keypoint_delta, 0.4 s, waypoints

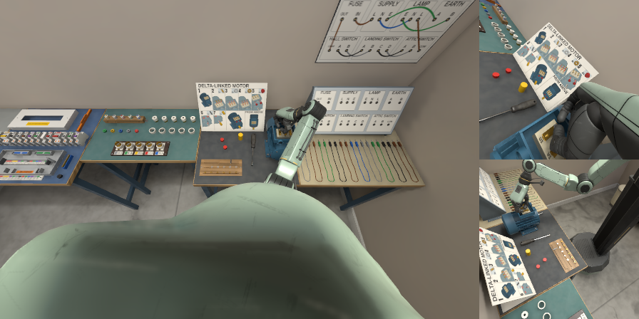R 218 719 586, 0 100 0, -45 0 89, 0, tips 22 42 129, 24 69 131, 8 53 80, -13 50 72. Base. Camera 914, 0 88 48, 100 0 0

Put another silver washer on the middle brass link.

R500500500502500496498500504t500498500i499504500m499499509r500498507 B500500500
